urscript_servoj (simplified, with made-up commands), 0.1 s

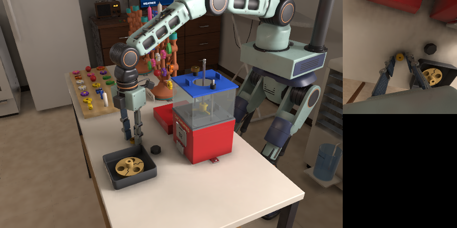R joints 0 72 5 42 -6 65 -15, 719 27 29, 1 0 -100, -33 94 0, 36. Torso joints 309. Base. Camera 1033 771 578, -46 -73 -51, -84 55 -3
servoj([-0.0079, 1.2595, 0.0922, 0.7346, -0.0983, 1.1399, -0.2601])
rq_move(188)
set_torso([0.309])
set_base([0.000, 0.000, 0.0000])

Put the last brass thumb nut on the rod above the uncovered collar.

servoj([-0.0082, 1.2662, 0.0916, 0.7338, -0.0986, 1.1328, -0.2600])
